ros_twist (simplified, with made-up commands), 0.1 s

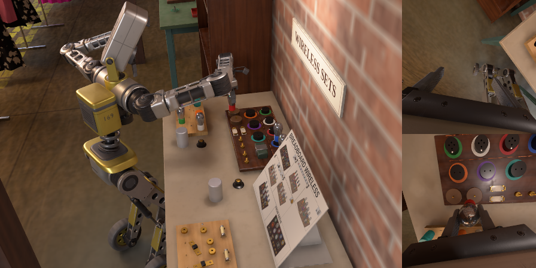R 520 -191 155, 9 -4 -99, -40 -92 0, 39. L 290 370 193, 0 0 -100, 0 -100 0, 110. Base. Camera -650 -1531 1216, 48 66 -58, 78 -63 -7

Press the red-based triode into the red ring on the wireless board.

right_twist: {linear: {x: 0.080, y: -0.230, z: 0.003}, angular: {x: 0.00, y: 0.00, z: 0.00}}
right_gripper: {position: 0.030}
left_twist: {linear: {x: 0.000, y: 0.000, z: 0.000}, angular: {x: 0.00, y: 0.00, z: 0.00}}
left_gripper: {position: 0.110}
cmd_vel: {linear: {x: 0.000, y: 0.000}, angular: {z: 0.00}}
